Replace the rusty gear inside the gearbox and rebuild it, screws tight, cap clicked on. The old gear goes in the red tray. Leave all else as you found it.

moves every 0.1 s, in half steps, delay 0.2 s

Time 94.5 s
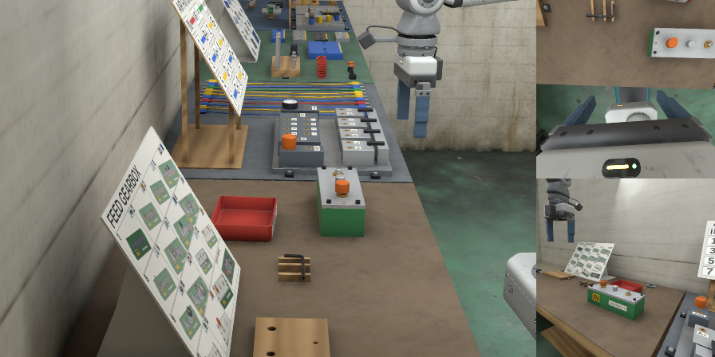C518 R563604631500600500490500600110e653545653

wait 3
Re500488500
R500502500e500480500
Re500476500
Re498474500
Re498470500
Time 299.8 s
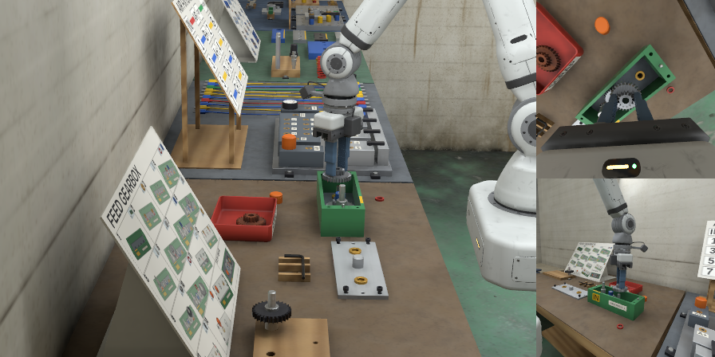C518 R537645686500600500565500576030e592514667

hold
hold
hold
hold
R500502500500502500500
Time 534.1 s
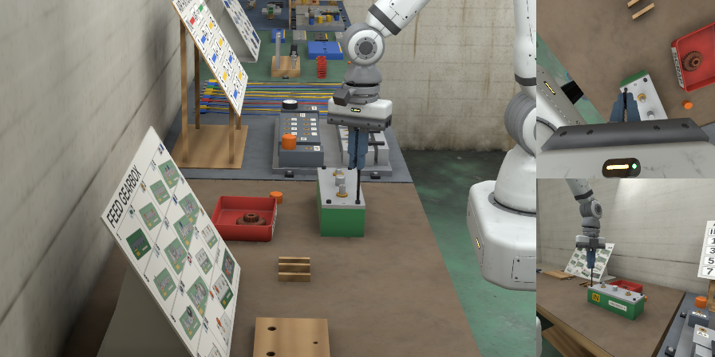C518 R542630652500600500412500548004e610508654

R496500502500534500500
R496500502498526502500
R498500502498516502500
R498500500500506500500
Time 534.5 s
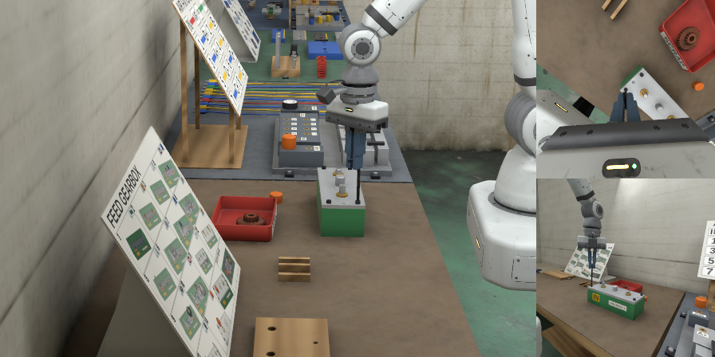C518 R541630652500600500428500570004e609508654

hold
hold
R500500502500514502500
R502500504500528502500
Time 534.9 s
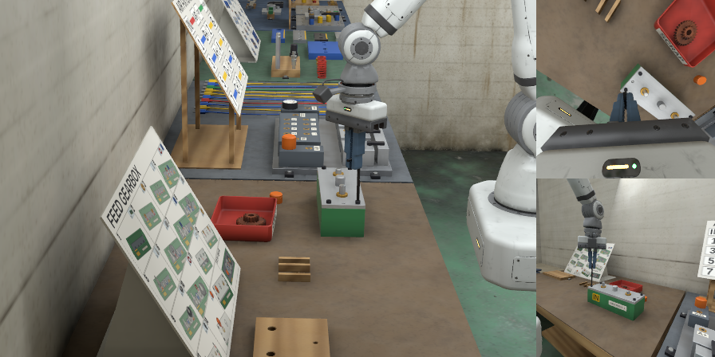C518 R541630653500600500431500572004e609508654

R500500506500544500500
R498500508500556498500
R498500508500560498500
R498500510500562500500
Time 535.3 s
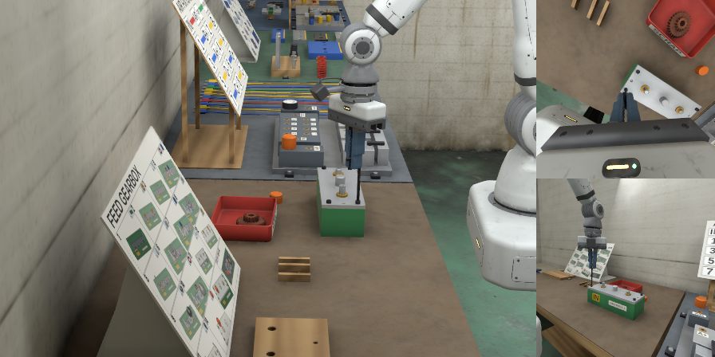C518 R541630653499600500450500587004e609508654

R500500510502562500500
R500500510502562498500
R500500510500564498500
R500500510500564500500
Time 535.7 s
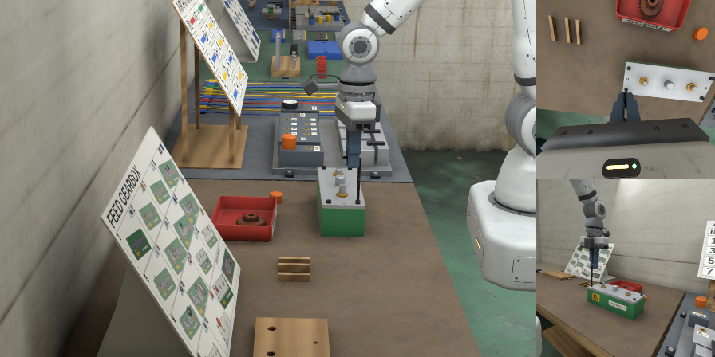C518 R541630655499600500491500600004e609508654

R502500512500564500500
R502500512500564500500
R504500512500564500500
R504500514502564500500
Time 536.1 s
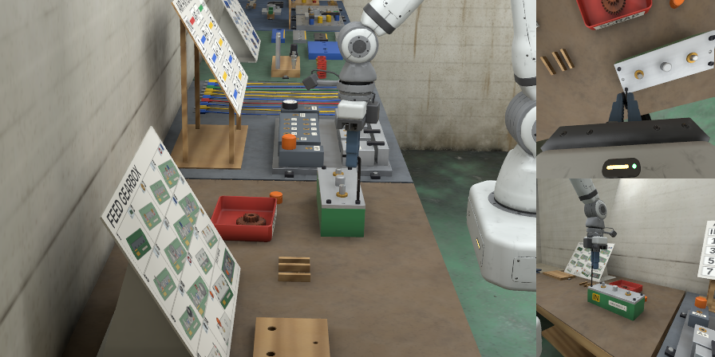C518 R541630656500600500535500594007e609508655

R504500512502554500500
R504500512500540500500
R504500510500524500500
hold
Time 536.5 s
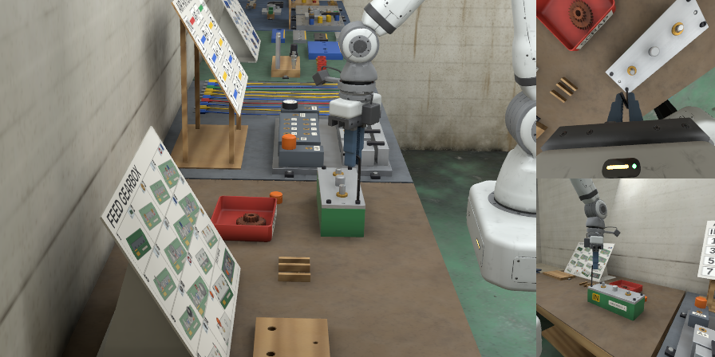C518 R541630657500600500567500574010e609508655

hold
R504500508500518500500
R506500508500530500500
R506500508500536498500
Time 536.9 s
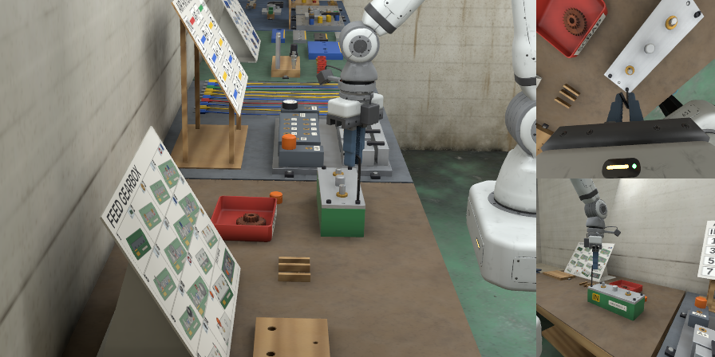C518 R541630657500600500572500570010e610508655

R506500508500534498500
R506500508500524498500
hold
hold
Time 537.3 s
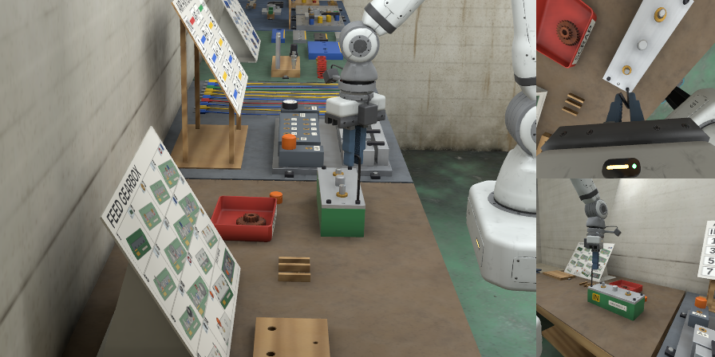C518 R541630658500600500584500555012e610508655

R504500504500494500500
R504500504500478500500
R502500500500462500500
R500500498500452498514
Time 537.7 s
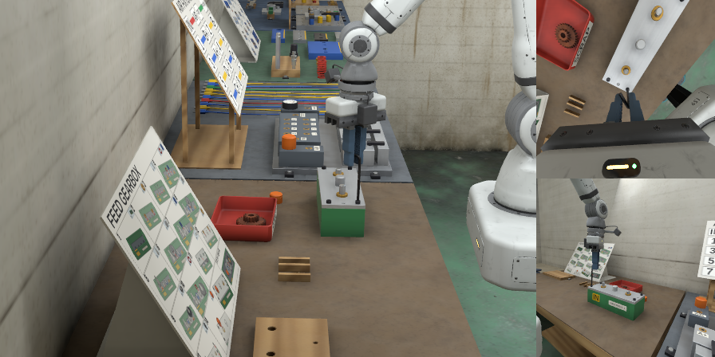C518 R541630658500600500581500558011e610508655

R500500498500456498500
R498500496500468500500
R498500498500484500500
hold
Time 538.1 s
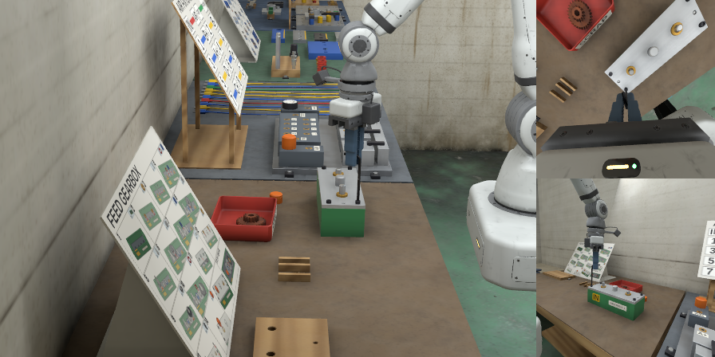C518 R541630657500600500558500582016e609508655

R500500500500500500500
hold
hold
R500492500
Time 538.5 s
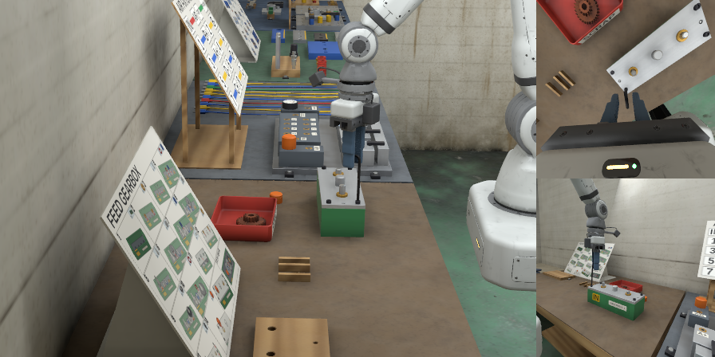C518 R541630657500600500554500584024e609508655

R500484500500500500497
R498470498502504502500
R494460494504512504500
R486466482510532512500
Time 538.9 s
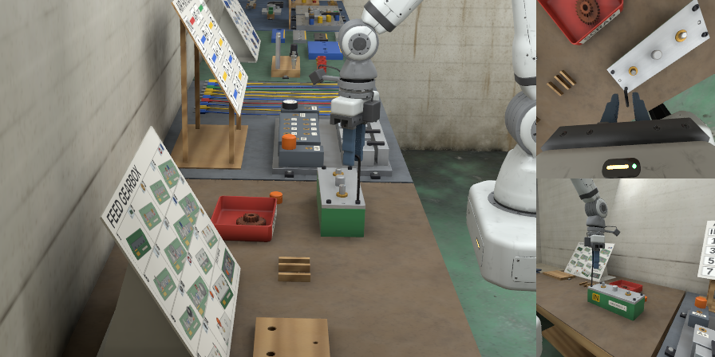C518 R541628657500600500554500584024e612508655

R478482472518550518500
R476496470524560518500
R476504472526564518500
R484514478530568516500
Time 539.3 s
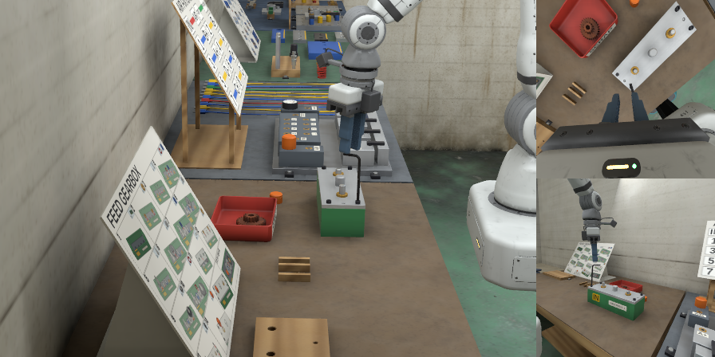C518 R538622653492599512575499566021e615507653

R494526484534572512500
R504538492536576508500
R512548498538578504500
R518550502538576498500
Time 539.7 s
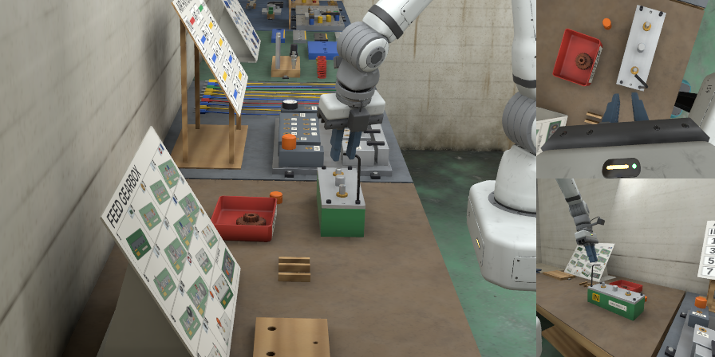C518 R535626648495592539598497519021e601511645

R520550502536572492500
R522542506528558490500
R524532516518540492500
R526520524510524496500
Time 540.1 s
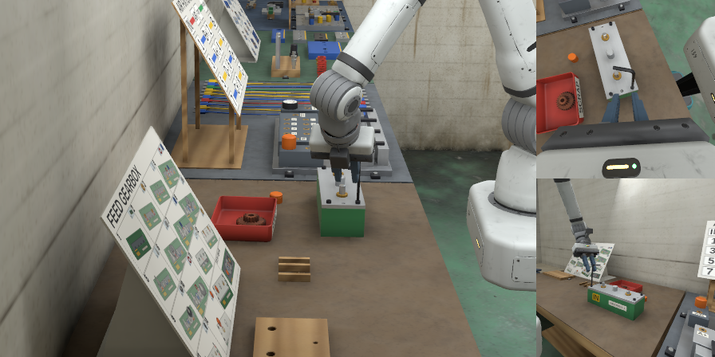C518 R539637649525577558593497464021e579521635

R522512528504510498500
R516506526
R510502518500500500500
R506502508500500500479
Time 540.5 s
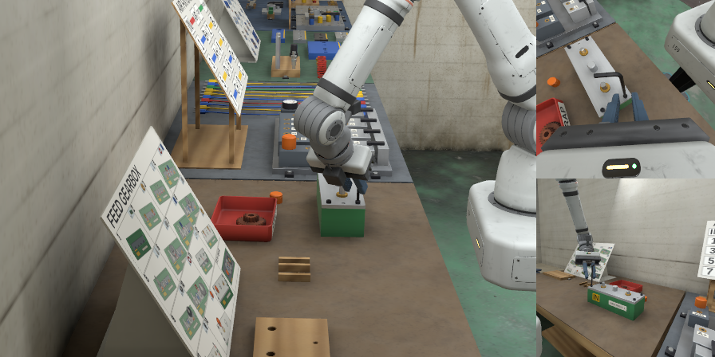C518 R544641654536573558587497450021e575523637

hold
hold
hold
hold
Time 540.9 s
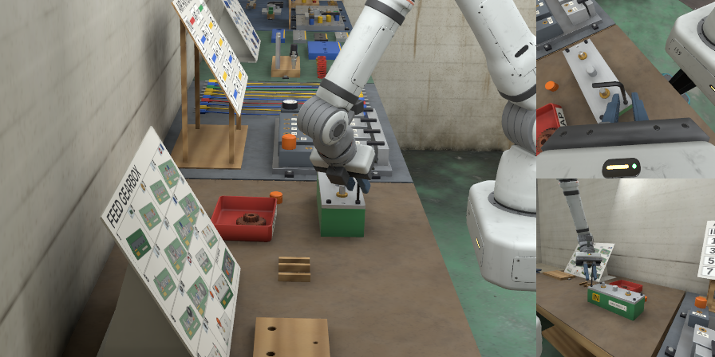C518 R545641656536573558587497450014e575523637

hold
hold
hold
R502494500
R502488500
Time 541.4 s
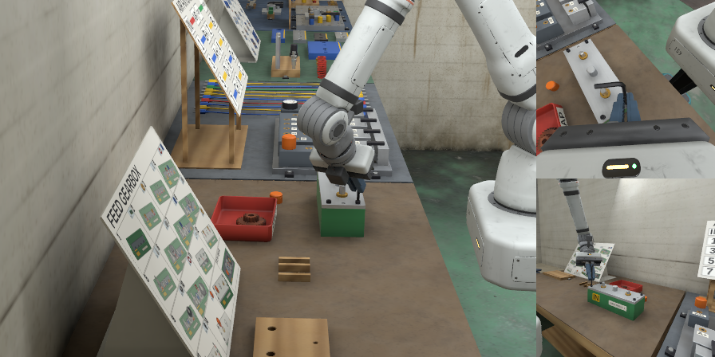C518 R544641656536573559587497450004e575523637

R502480500
R500472500
R500468500
R500470498
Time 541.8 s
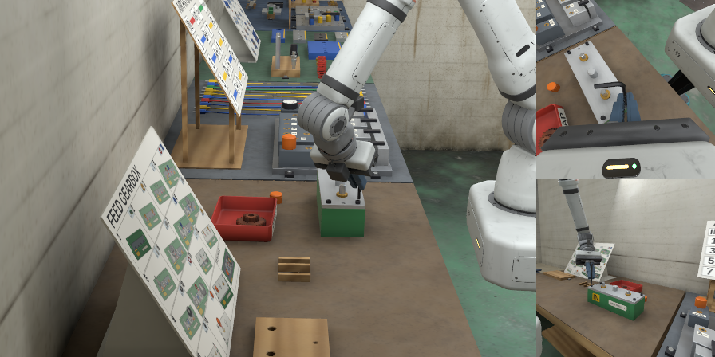C518 R545638656536573558587497450004e578521638

R496478494496498502500
R490488488486496508500
R478500468468490518500
R465510442448482526500
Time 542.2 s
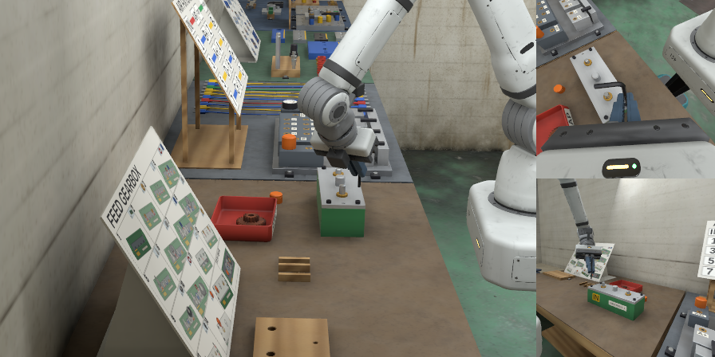C518 R544633655535575557587497451004e583518640

R451518418434478529500
R443522405428476531500
R443524403426478527500
R447522406428478523500
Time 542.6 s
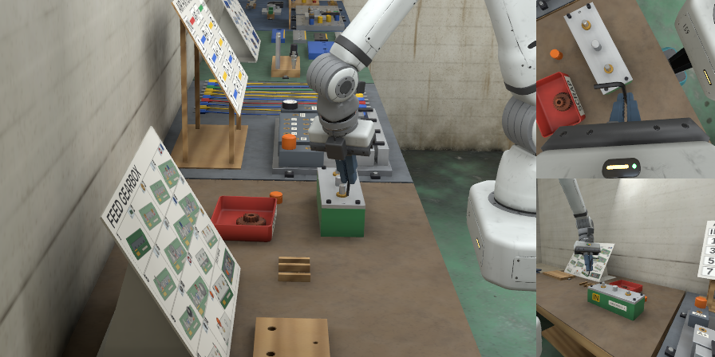C518 R535635641513596525593497464004e592514644

R449520412432480519500
R453520416434480515500
R457520420436480513500
R461524426434482511500
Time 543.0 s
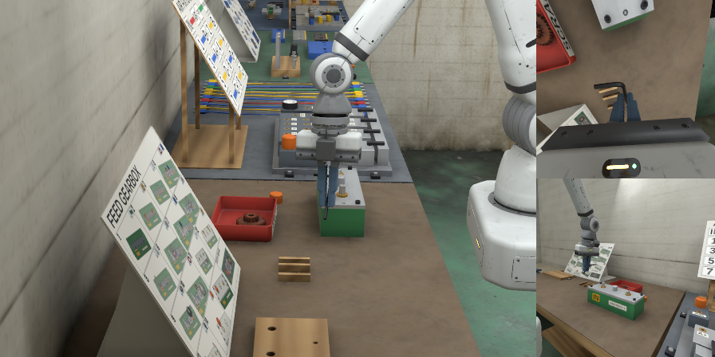C518 R524640621498597475598498481004e586516647

R467530434436484509500
R476538458454488508500
R488546478474494504500
R498552492
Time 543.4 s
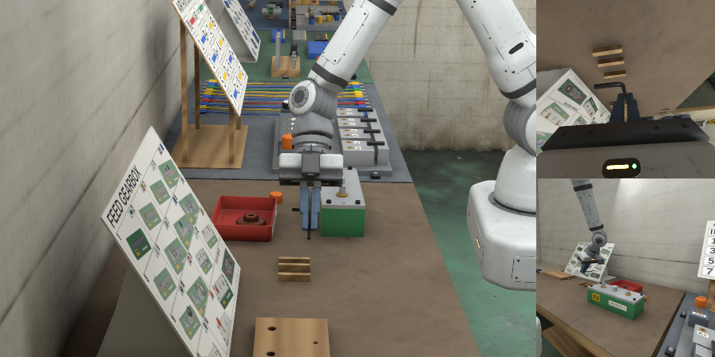C518 R517646606497576435600500495004e569526649

R500556498
R500550500
R502538500
R502524500
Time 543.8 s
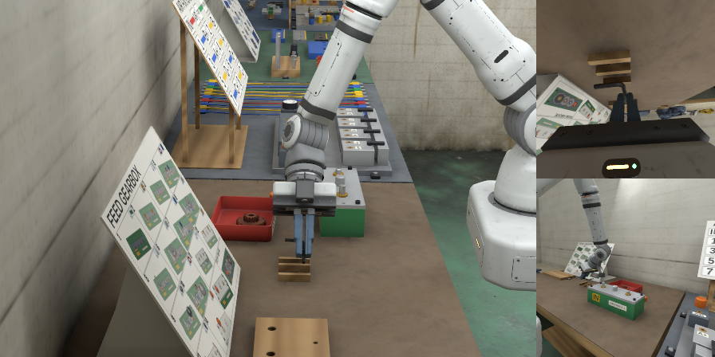C518 R516657604498571430600500497004e559534649

R502514500
hold
hold
R500502500500498500515
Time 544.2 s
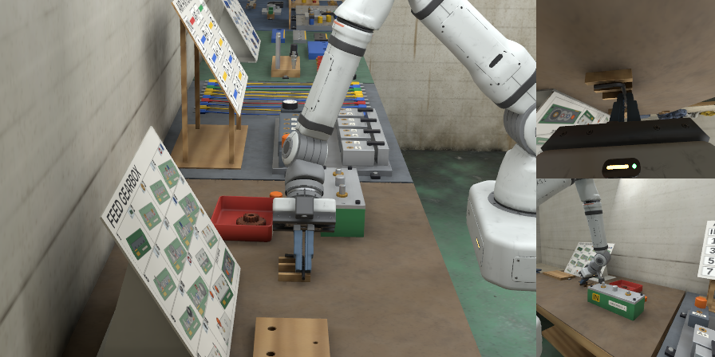C518 R516662604497571429600500497004e556536648

hold
hold
hold
hold
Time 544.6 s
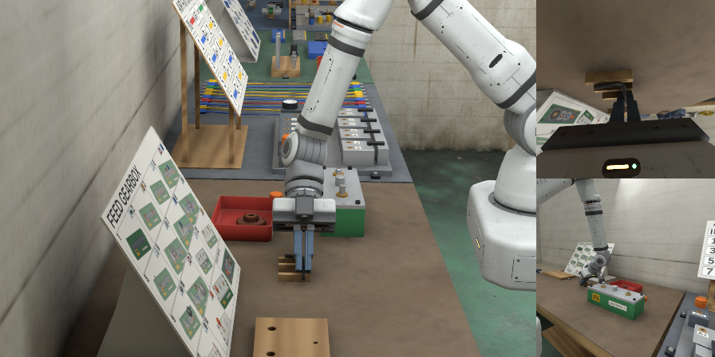C518 R516662604498571429600500497010e556536649

hold
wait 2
R500490498
R500482498
R502476500
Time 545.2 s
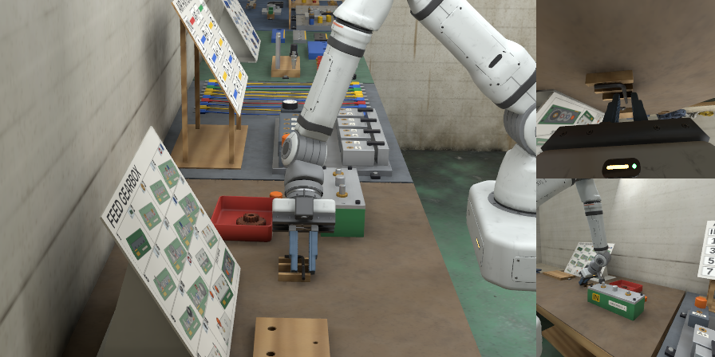C518 R516662604498571429600500497019e557536648

R502474502500500500525
R500474506502498500500
R500476514506494500500
R498482536512488500500
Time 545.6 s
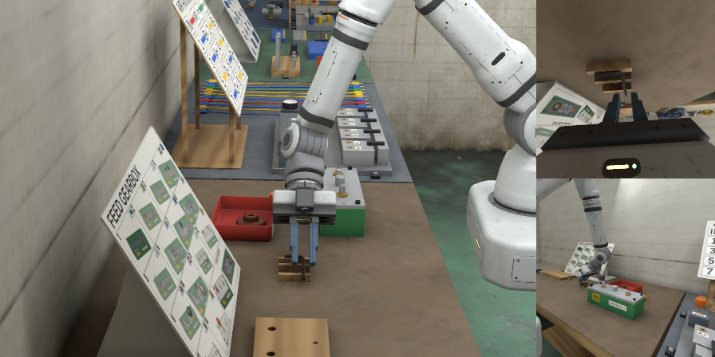C518 R516657604498571430600500498021e560532649

R495486560518482500500
R493488582522478500500
R493488596522478502500
R491490602522478504500
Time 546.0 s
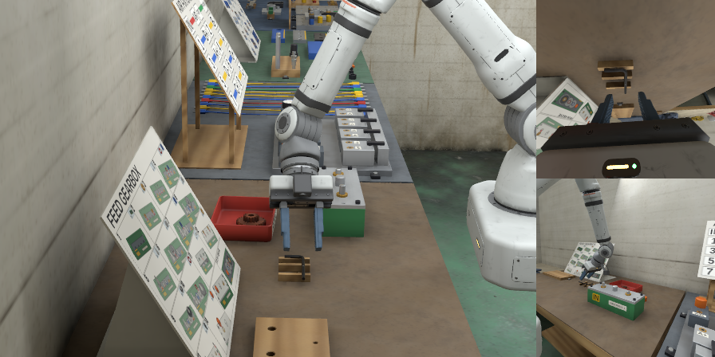C518 R515653614505578437600500508044e564530653

R491490604522478504500
R491492604522478504500
R491492606522478504500
R489494606522478506500
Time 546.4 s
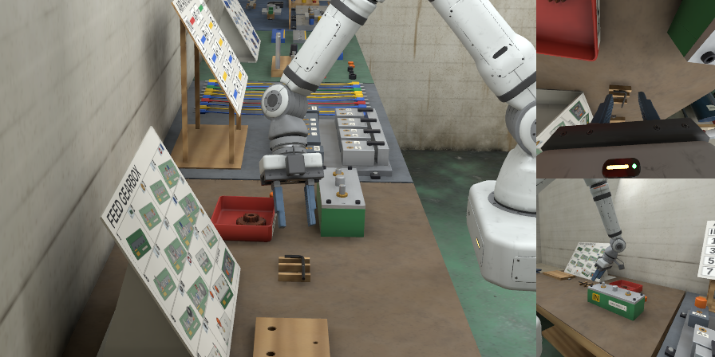C518 R513651636512587452597501525044e566528660

R489496604522478508500
R489496604522476508500
R489498604522476510500
R487502604522478510500
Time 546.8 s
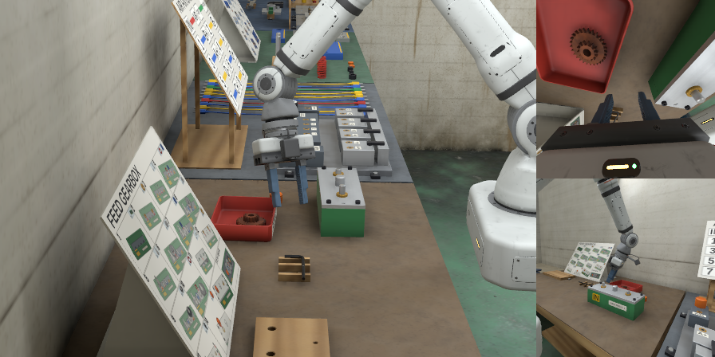C518 R511650659513594468591501540044e567528666

R487506604520478510500
R487514604520478512500
R487522602520478512500
R487530588518478512500
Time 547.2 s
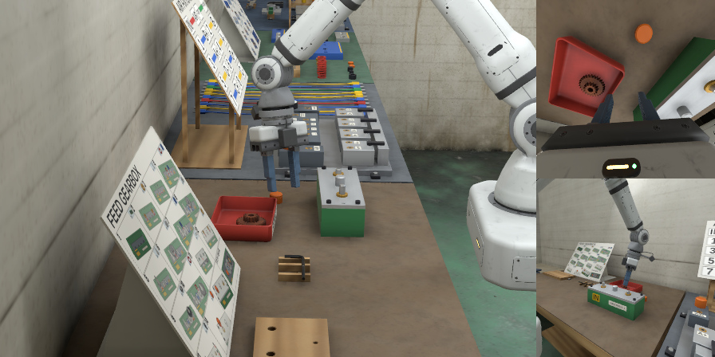C518 R508650681510598484583500555044e567529672

R487536570516478514500
R494530544512484510500
R498520522508492506500
R498510508504496504500
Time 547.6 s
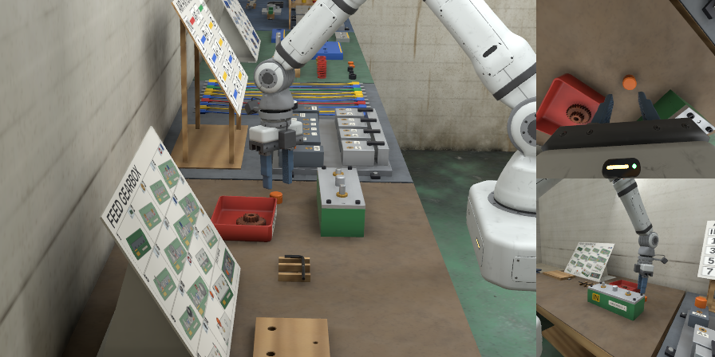C518 R506657699502600497574500568044e565532678

hold
hold
hold
hold
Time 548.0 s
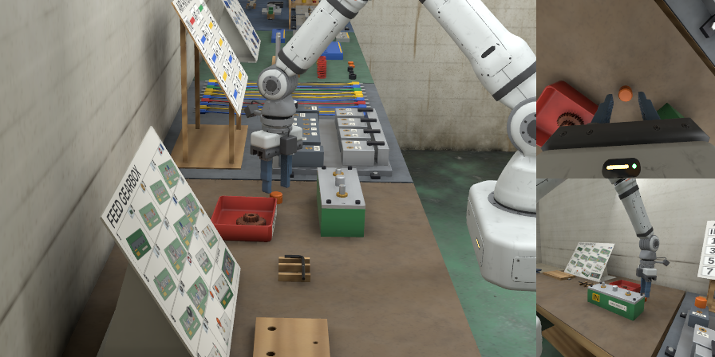C518 R505659701500600500572500570044e565532678

R500502500
R500506500
R502514500
R502520498
R500524498
R500522500
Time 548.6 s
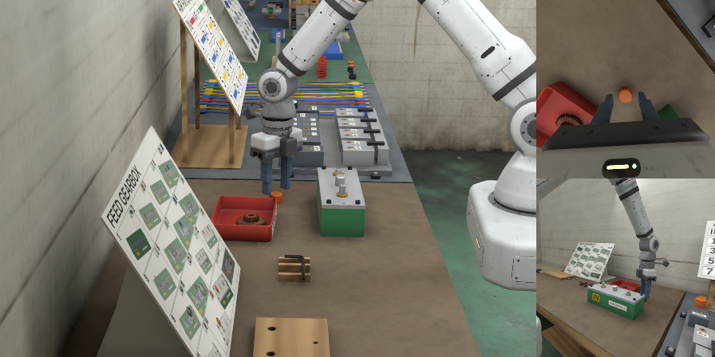C518 R506661701500600500572500570044e563534678

R500514500
R500508500
R500504500
hold
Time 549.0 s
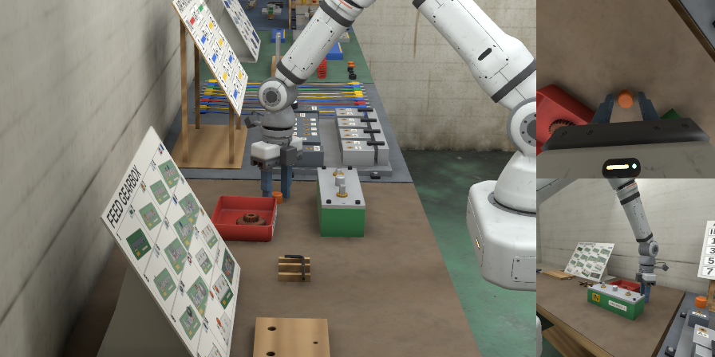C518 R506665700500600500572500570044e562535679

hold
R500500500500500500460
R500500500500500500460
R500498500500500500460
R500498500500500500460
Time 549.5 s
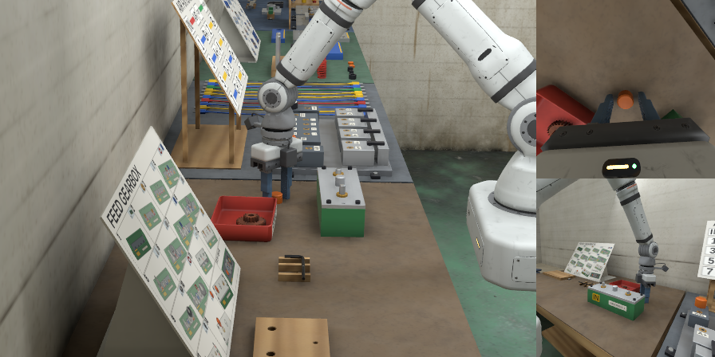C518 R506665701500600500572500570044e561536679

hold
hold
hold
hold
